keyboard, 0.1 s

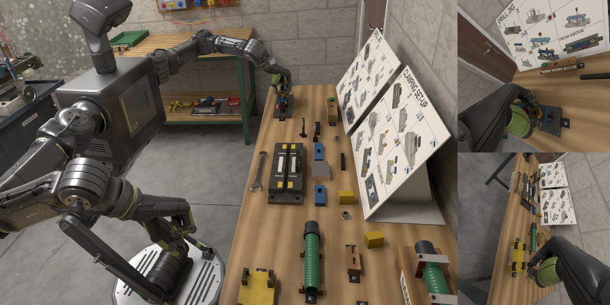R -148 503 463, 27 92 -30, 68 4 73, 0, tips 14 37 123, 19 48 125, 6 44 68, -10 41 60, -22 40 55. L 145 602 1328, 0 100 0, -89 0 -46, 22, tips 14 -29 124, 24 -66 125, 5 -66 125, -10 -41 62, -21 -40 56. Base. Camera 703, -6 54 84, 99 12 0

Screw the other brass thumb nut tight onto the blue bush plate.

R> w1 L> e11 x15 thumb 1 -2 0 ring 0 0 -3 little 1 -1 -1
